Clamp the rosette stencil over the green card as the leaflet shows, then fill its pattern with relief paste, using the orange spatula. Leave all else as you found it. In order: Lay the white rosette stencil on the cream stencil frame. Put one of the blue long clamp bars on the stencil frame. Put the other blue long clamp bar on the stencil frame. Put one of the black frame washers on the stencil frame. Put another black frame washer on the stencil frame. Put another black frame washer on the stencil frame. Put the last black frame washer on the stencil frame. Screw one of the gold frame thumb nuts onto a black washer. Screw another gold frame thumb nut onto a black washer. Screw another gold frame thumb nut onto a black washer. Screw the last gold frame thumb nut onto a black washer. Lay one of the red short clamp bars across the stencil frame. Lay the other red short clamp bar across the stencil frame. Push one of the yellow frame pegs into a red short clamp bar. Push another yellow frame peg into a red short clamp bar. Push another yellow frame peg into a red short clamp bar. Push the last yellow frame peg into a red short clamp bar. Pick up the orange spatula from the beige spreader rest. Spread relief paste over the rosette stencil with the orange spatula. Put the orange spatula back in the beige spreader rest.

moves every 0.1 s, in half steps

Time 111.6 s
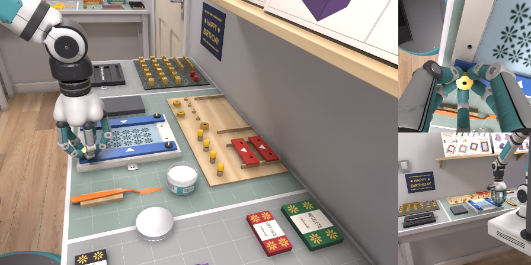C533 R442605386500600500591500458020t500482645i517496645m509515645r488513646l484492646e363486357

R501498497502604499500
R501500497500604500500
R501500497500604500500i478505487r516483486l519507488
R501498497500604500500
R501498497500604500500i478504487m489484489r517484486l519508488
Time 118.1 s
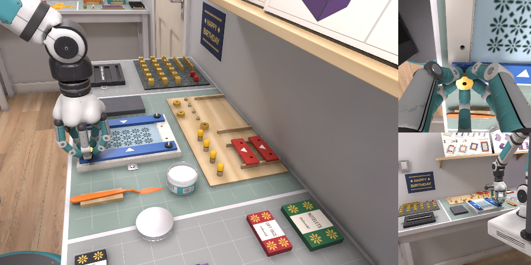C533 R442605386500600500578500438020t500483645i516494646m511514646r489515645l483493646e363486357

R503498495500604500500i480510486l521509486
R501496496500602500500
R501498496500602500500
R501498496500604500500
R501496496500604500500
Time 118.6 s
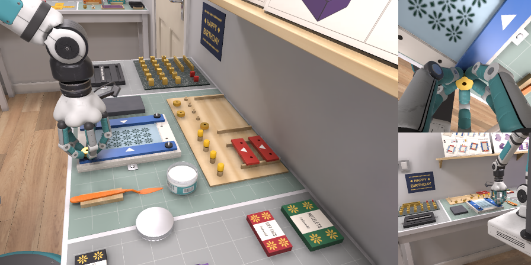C533 R442605386500600500492500400020t500483645i516494646m511514646r489515645l483493646e363486357

R501496496500604500500t500511493i484508489m489485489r509487490l517508489
R499496498500604500500t500504498i494503497m495494497r504495497l507503497
R499498498500600500500t500499500i501500500m500501500r500499500l501500500
R499498498500556500500r499500500l500499500
R499500498500498500500t500499500m500500499l500499500
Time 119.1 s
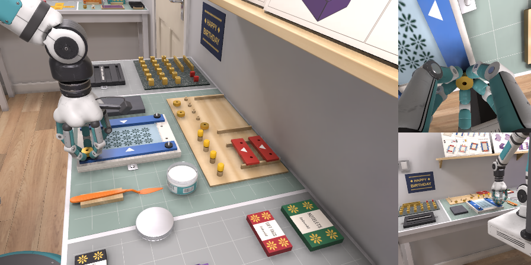C533 R442605386500600501420500440024t500481646i518493646m512516647r488517646l481493647e363486357

R499502498500448500500i500500499m500500499r499500499l500500499
R499500498500416500500t500498499i502500499m501502499r498502499l498499499
R500500500500402500500t500494500i507498500m503505500r497505500l494499499
R500500500500398500500t500493500i508497500r496506501l493499500
R501500497500398500500t500495501i506498501r498504501l495500500
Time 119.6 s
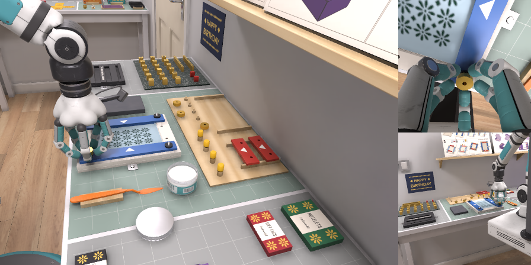C533 R442605386500600500482500402034t500475646i523492646m514520646r485520646l477492646e363486357

R501498497500400500500i502499501r500501501
R500498500500400500500
R500500500500398500500
R499500498502398499500
R499500498502400499500
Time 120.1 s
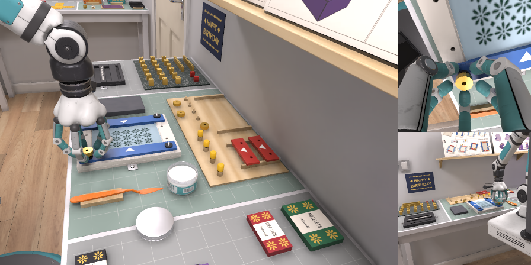C533 R442605386500600500571500429037t500473646i525491647m515521646r485521646l474492646e363486357

R501498497500400500500
R502498499500398500500
R500500500500398500500
R499500498500398500500
R499500498500400500500
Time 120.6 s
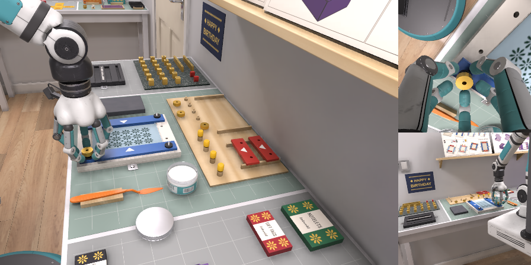C533 R442605386500600500598500518037t500473646i525491647m515521646r485521646l474492646e363486357

R500498500500400500500
R500498500500398500500
R501500497500398500500
R501500497500400500500
R500500500500400500500
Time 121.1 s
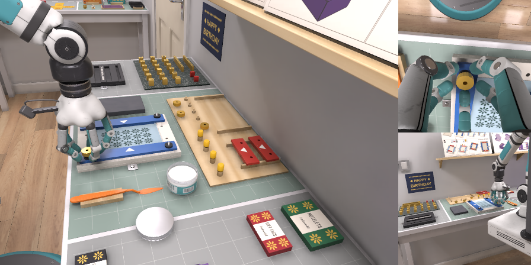C533 R442605386500600500542500591037t500473646i525491647m515521646r485521646l474492646e363486357

R500498500500398500500
R499498498500398500500
R501500497500400500500
R501500497500400500500
R500500500502398499500
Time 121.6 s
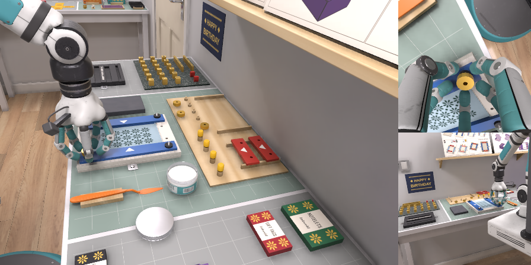C533 R442605386500600500449500586037t500473646i525491647m515521646r485521646l474492646e363486357

R500498500502398499500
R499498498500400500500
R499500498500400500500t500503500i497501500m499498500r502497500l502500500
R500500500500398500500t500505500i495502500m498497500r503496500l505502500
R502500499500418500500t500505500r503496500l504501501
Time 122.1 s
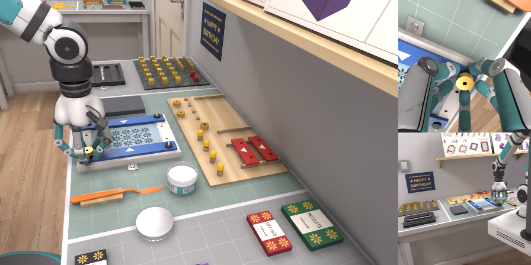C533 R442605386500600500400500507032t500476646i523492647m514520646r486519647l476492646e363486357

R501498497500458500500t500505500i495502500m498497500r503496500l504501500
Rt500504500i496502500m498497500r502496500l504501500
Rt500503500m498497500r502497500l504501500
R500500500t500501499i497501498m499498499r502497498l503501499
R500500500500520500500t500505497i491503495m496494496r506492495l508503496
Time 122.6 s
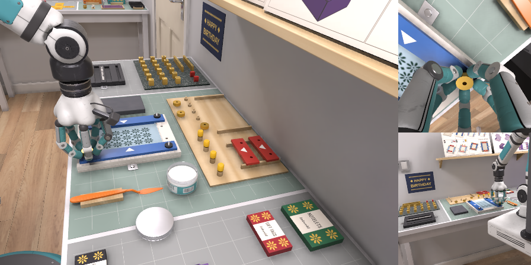C533 R442605386500600500401500488024t500481647i518494647m512516646r488516647l481494647e363486357

R499500498500562500500t500509495i487504492m492490493r509488492l512504493
R499500498500592500500t500510495i485506491m491489492r509486491l514504492
R502498499500602500500t500511493i483507489m490488491r510484489l515505490
R502498499500604500500t500513492i481508487m489485489r512482487l518506488
R500498500500604500500t500514492i480508487m488484488r512481486l519506488
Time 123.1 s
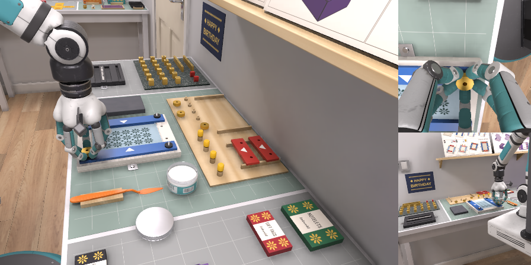C533 R442605386500600500422500563020t500483645i517494645m511515645r490515646l483494645e363486357

R500496500500604500500
R500496500500604500500i480509487l518506489
R502496499500604500500
R502496499500604500500
R502496499500604500500
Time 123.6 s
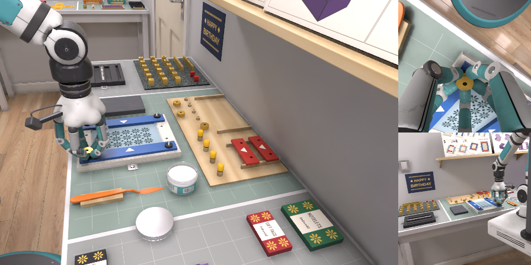C533 R442605386500600500510500599020t500483645i517494645m511515645r490515646l483494645e363486357

R502496499500604500500
R502496499500604500500
R502496499500604500500
R502496499500604500500
R502496499500604500500
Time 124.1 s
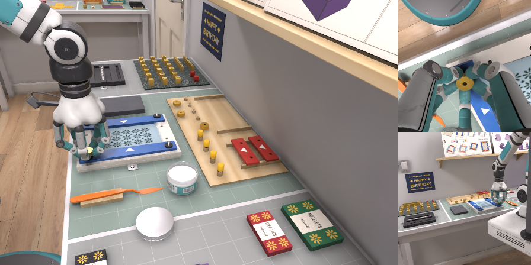C533 R442606386500600500589500546020t500483645i517494645m511514645r490515646l483494645e363486357

R502496499500604500500
R502496499500604500500i480510487r511481487
R502496499500604500500
R501496497500604500500
R501496497500604500500
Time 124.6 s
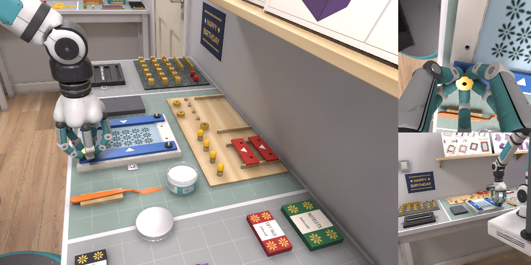C533 R442606386500600500587500451020t500483645i517494645m510515645r489515646l483493645e363486357

R501496497500604500500
R501496497500604500500i481510487m489484489l518508488
R501496497500604500500
R501496497500604500500
R501496497500604500500
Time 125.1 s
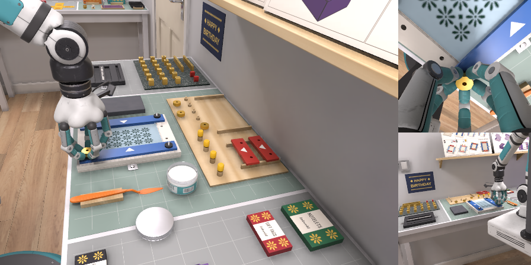C533 R442606386500600500507500400020t500483645i516494645m510515645r489515646l483494645e363486357

R501496497500604500500
R501496497500604500500t500510495i486507492m493489493r508486491l513506492
R499496498500604500500t500503499i496502498m498496498r503496498l504502498
R499496498500588500500t500499500i501500500m501500500r500500499l500499500
R499496498500516500500r500500499
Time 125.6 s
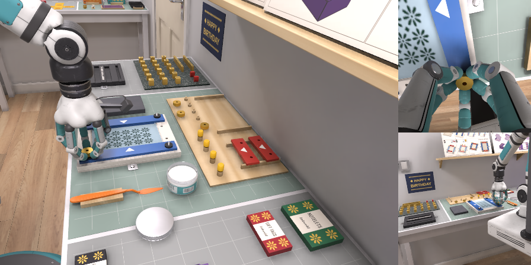C533 R442605386500600500423500436022t500482646i518494646m512515645r489516646l482494646e363486357

R499498498500438500500t500499499m500501499r499500499l500500499
R500498500500402500500i500500499l499500499
R500498500500396500500t500497499i503499499m502502499r499503500l497500499
R499500498500396500500t500494500i507497500m503504501r497505500l494499500
R501500497500396500500t500494501m504505502r497505501l495499501
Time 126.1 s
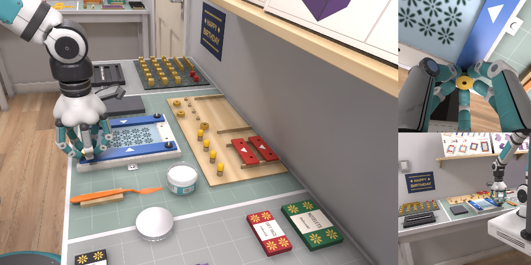C533 R442605386500600500493500400029t500478645i521493645m513518645r486518646l479492645e363486357

R501500497500396500500
R499500498500396500500t500498501i502500501m501502501l498500501
R499500498500396500500
R500498500500396500500
R500498500500398500500
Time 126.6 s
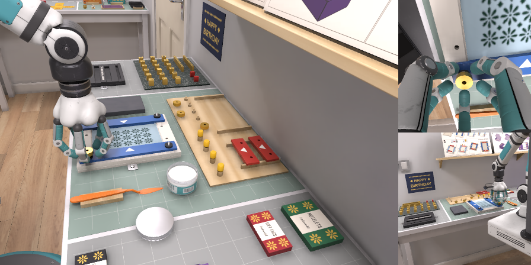C533 R442605386500600500580500440037t500473646i526492646m515522646r484522647l475492646e363486357

R499500498500398500500
R501500497501396502500
R502498499501396502500
R500500500500396500500
R499500498500396500500
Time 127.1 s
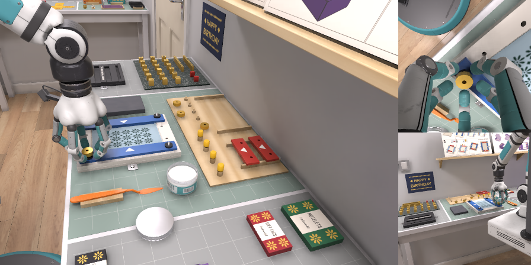C533 R442605386500600500594500533037t500473646i526492646m515522646r484522647l475492646e363486357

R499498498500396500500
R502498499500396500500
R500500500500396500500
R499500498500396500500
R499500498500396500500
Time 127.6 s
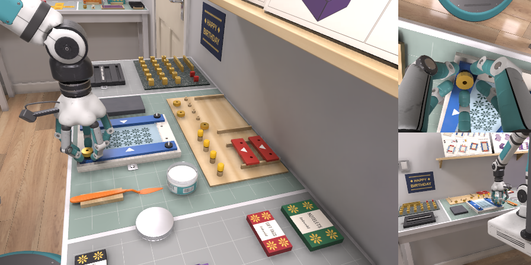C533 R442605386500600500524500597037t500473646i526492646m515522646r484522647l475492646e363486357

R500498500500398500500
R500498500500398500500
R501500497500396500500
R501500497500396500500
R500500500500396500500
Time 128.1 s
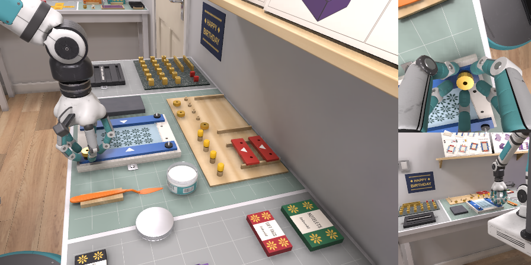C533 R442605386500600500432500574037t500473646i526492646m515522646r484522647l475492646e363486357

R500498500500396500500r501500500
R499498498500396500500t500503500i496501500m498497500r503497500l503501500
R501500497500396500500t500504500m498496500r503496500
R499500498500424500500t500504500i495501500m497496500r503496500l504501500
R499500498502466499500t500504500i495501500m497496500r503495500l504501500
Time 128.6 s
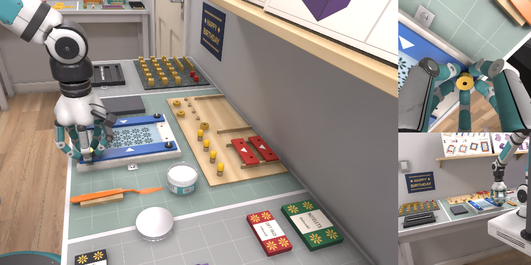C533 R442605386500600500400500492030t500477646i522493647m513518647r487518647l478493646e363486357

Rt500504500i495501500m497496500l504501500
Rt500504500l504501500
R502498499t500501499i496502498m498497498r503496497l503501498
R502498499500528500500t500506496i489504493m493491493r508489493l510503494
R502500499500570500500t500511493i482506489m489485489r512484488l516506490
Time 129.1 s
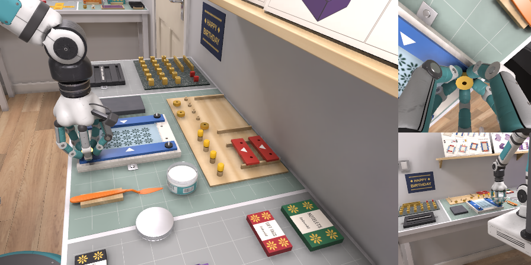C533 R442605386500600500400500497022t500481646i517494646m511515646r489516647l482494645e363486357

R502498499500596500500t500513492i481506487m488484487r513482486l518506488
R502496499500604500500t500513493i480507487m487483487r513481486l519506488
R502496499500606500500r512481486
R502496499500604500500l518506489
R502496499500604500500
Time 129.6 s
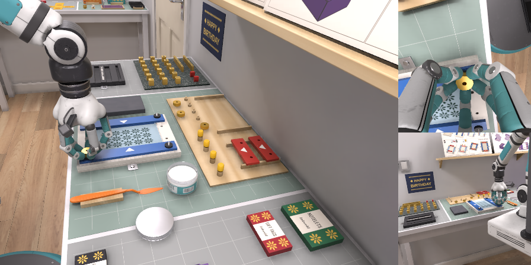C533 R442606386500600500439500580020t500482645i517495645m511514645r490515646l483494645e363486357

R502496499500604500500r511481487
R502496499500604500500
R502496499500604500500
R501496497502604499500
R501496497502604499500
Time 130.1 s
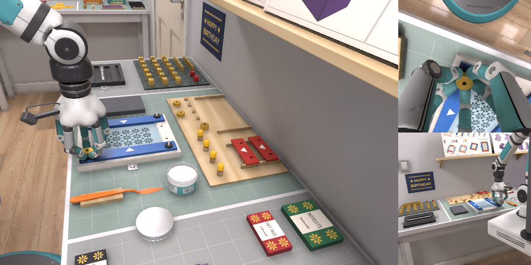C533 R442606386500600500533500594020t500482645i517495645m511514645r490515646l483494645e363486357

R501496497500604500500
R501496497500604500500
R501496497500604500500
R501496497500604500500
R501496497500604500500
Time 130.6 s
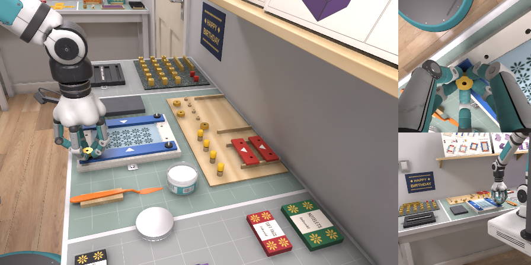C533 R442606386500600500597500524020t500482645i517495645m511514645r490515646l483494645e363486357

R501496497500604500500i480505487m487485488r511481487
R501496497500604500500
R501496497502604499500
R501496497502604499500
R499496498500604500500
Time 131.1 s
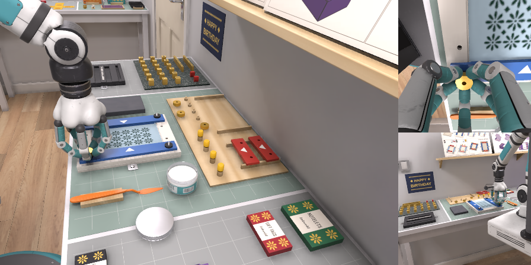C533 R442606386500600500573500432020t500482645i517494645m510514645r490514646l483493645e363486357

R499496498500602500500
R499496498500602500500
R500494500500604500500t500513492l518508489
R500496500500604500500
R500496500500604500500
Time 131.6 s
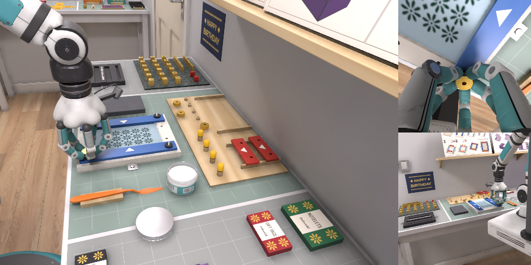C533 R442606386500600500484500401020t500482645i516494645m510514645r489515646l483494645e363486357

R500494500500604500500t500508496i488503494m493490494r507488493l511505494
R502494499500604500500t500501500i498501499m499498499r501498499l502501499
R502496499500586500500t500499500i501500500m500500499r500500499l500499500
R500498500500534500500m500500499r500500499l500499500
R499500498500478500500t500499499i500500499m500500499l500499499
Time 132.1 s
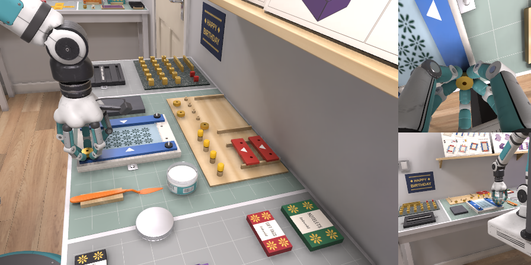C533 R442605386500600500421500439024t500480645i518494646m512516646r488517646l481494646e363486357

R499500498500432500500i500500499m500500499r500500499l499499499
R500500500500408500500t500496500i503498499m502503499r498503499l496499499
R500500500500400500500t500494501i507497500m504506500r496506500l493499500
R501500497500398500500i507498501m504506501r496505501l494499501
R499500498500398500500t500497501
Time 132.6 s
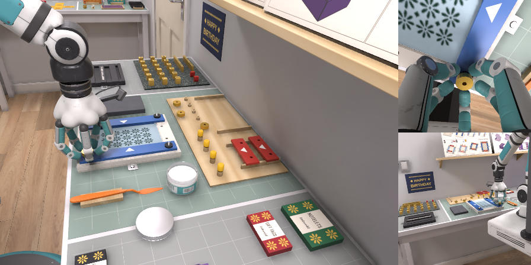C533 R442606386500600500490500401035t500475645i524492645m515521645r485521646l476492645e364486357

R499500498502400499500t500498501m501501501l499500501
R499498498502400499500i501500501l499500501
R499498498500398500500m500500501
R500500500500398500500
R502500499500400500500
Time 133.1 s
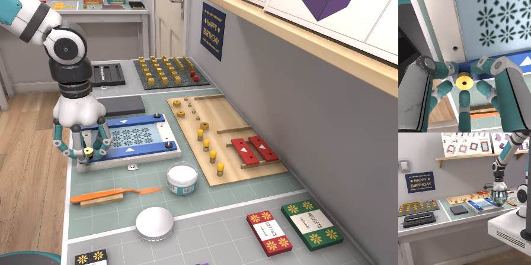C533 R442606386500600500576500435038t500473646i526492647m516522647r484522646l474492646e363486357

R501498497500400500500
R499498498500398500500
R500500500500398500500
R500500500500398500500
R501500497500400500500
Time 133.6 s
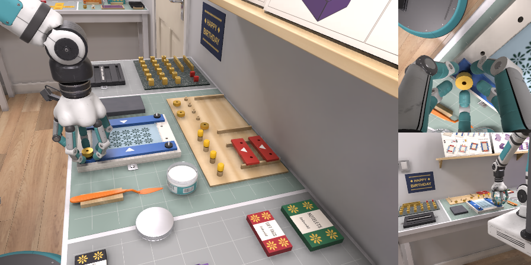C533 R442606386500600500597500526039t500473646i526492647m516522647r484522646l474492646e363486357

R501498497500400500500
R500498500500398500500
R500500500500398500500
R499500498500400500500
R499500498500400500500
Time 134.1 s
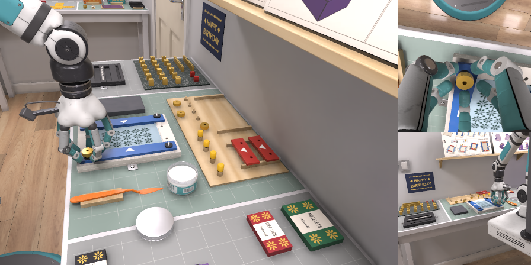C533 R442606386500600500534500594039t500473646i526492647m516522647r484522646l474492646e363486357

R499498498499398498500
R502498499499398498500
R502500499500400500500
R499500498500400500500
R499498498500398500500
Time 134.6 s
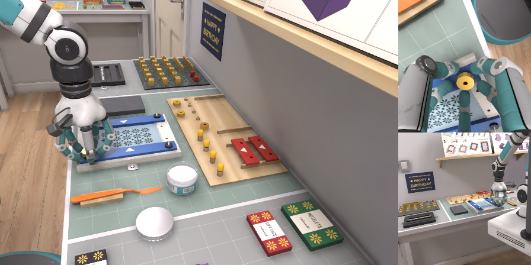C533 R442606386500600500443500582039t500473646i526492647m516522647r484522646l474492646e363486357

R499498498500398500500
R500500500500400500500t500501500i499500500m499498500r500499500l501500500
R500500500500400500500t500504500i495501500m497495500r503497500l504501500
R499500498500402500500t500505500l507502500
R501500497500432500500t500505500i495502500m496495500r503496500l504501500
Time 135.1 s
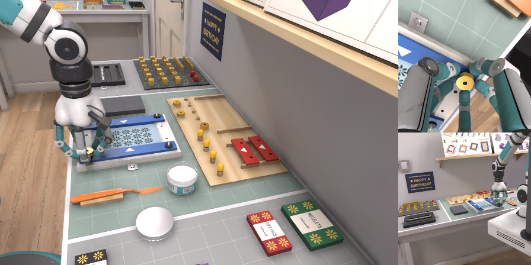C533 R442606386500600500400500500032t500476646i523492647m514519647r486520646l477492646e363486357

Rt500505500i495502500m497496500r502496500l504501500
R500498500500496500500t500504500i495502500r502496500l504501500
Rt500501499i497501498m498497498r501498499l502501499
R499500498500504500500t500505497i492502495m494492495r505494496l508503496
R501500497500536500500t500509495i487504492m490487491r508489492l513504492
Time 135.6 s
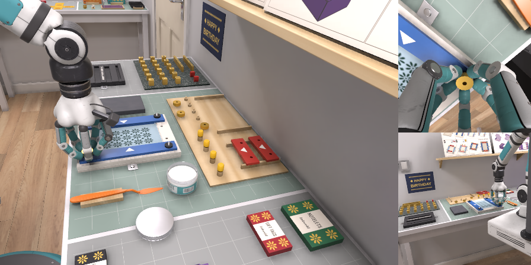C533 R442606386500600500401500490023t500481646i518494646m511515647r488516646l482494646e363486357

R502498499500576500500t500510495i486505492m490487491r509488492l514505492
R502496499502598499500t500510495m489487491l514504492
R502496499502604499500t500511494i485506491m487485489r510486491l516504491
R500496500500604500500t500513493i482507489m485483487r511484489l519504489
R502496499500604500500t500514492i481507488m485483486r511483488l520504488
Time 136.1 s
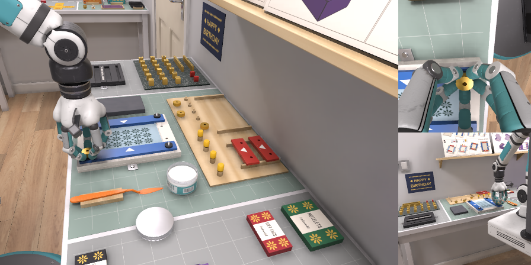C533 R442606386500600500428500569020t500482645i517494645m511514646r489515645l483495645e363486357

R502496499500604500500r511484488
R502496499500604500500
R502496499500604500500m485483486l519505488
R502496499500604500500
R502496499500604500500
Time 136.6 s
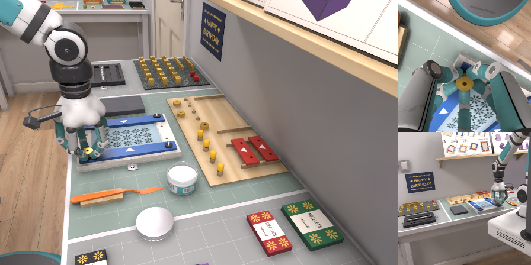C533 R442606386500600500518500598020t500482645i517494645m511514646r489514645l483494645e363486357

R502496499500604500500
R502496499500604500500
R502496499502604499500
R502496499502604499500
R501496497500604500500
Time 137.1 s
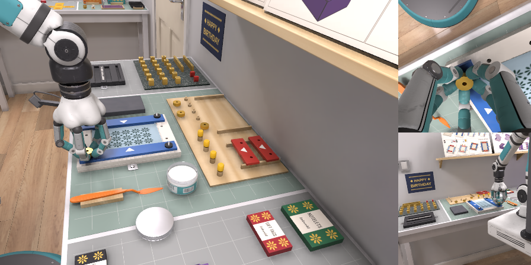C533 R442606386500600500592500539020t500482645i517494645m511514646r489514645l483494645e363486357

R501496497500604500500
R502496499500604500500m484484486r511485489l519504488
R501496497500604500500
R501496497500604500500
R501496497500604500500i483509489m483485486l520502488
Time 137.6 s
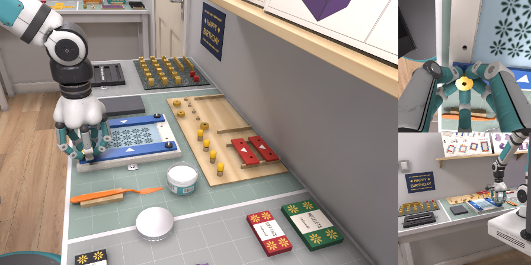C533 R442606386500600500583500445020t500482645i516493645m512513646r490515645l483495645e364486357

R501496497500604500500
R501496497500604500500
R501496497500604500500t500514491m482486486r509483489l521500488
R502496499500604500500
R500496500500606500500i485513489m480488486r506482489l522497487
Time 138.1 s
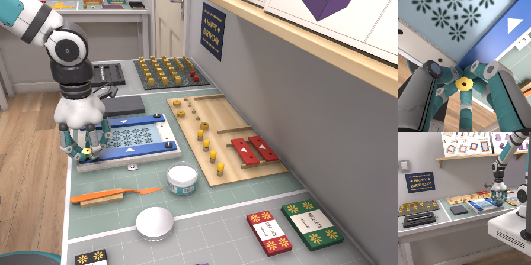C533 R442606386500600500501500400020t500482645i515491645m514511645r492516645l482498645e364486357

R499494498500606500500m479489486r505481489l523495487
R499496498500606500500t500507496i493506495m490493494r503490495l511500494
R499496498500606500500t500499500i502501500m500500501r498498500l500502500
R497496497500568500500t500498501m500502501r497499501l499503500
R497496499500488500500t500498501i503501501r494497501l500502500
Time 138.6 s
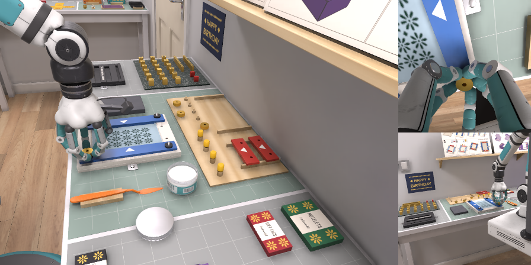C533 R443606386500600500423500436023t500482645i514489644m516510646r496520645l480497646e363486357

R497498499500428500500t500499500i502501500m499503499r497499499l500500499
R497500499500408500500t500499500i502501500m500502499r497499499
R499500498500404500500t500496500i504499500m502503499r496501499l497500499
R500500500500404500500t500495500i504498500r496502500
R500500500500406500500t500497499i503499500r498501500
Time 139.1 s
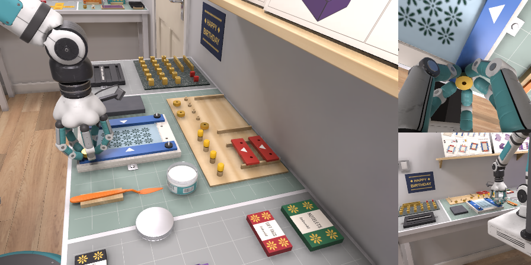C533 R442606386500600500494500400029t500477645i519489645m516515645r490520644l478496645e363486357

R499498498500406500500t500498500i504501501m501504501r497501501l498498501
R501498497500404500500t500498501i504502501m500505501r497501501l498497501
R501500497500404500500i504502501m499505501r497501501l498496501
R500500500500406500500t500500501i500502501m496500501r498499501l501498501
R500500500500406500500t500504501i496503501m495496500r501496501l505500501
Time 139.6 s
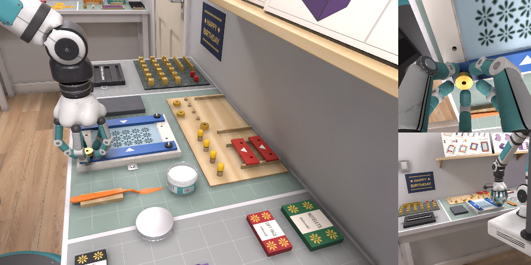C533 R442606386500600500574500433035t500475646i524491646m516520646r486521646l476493646e363486357

R499498498500424500500t500508501i492504501m495495500r504493501l509502501
R501498497500460500500t500504500i496502500m497496500r502497500l505501500
Rt500505500i495502500m497496500r503496500l505502500
Rt500504498i495501497m498497498r502497498l505502497
Rt500510495i486504492m493490493r508489493l514505492
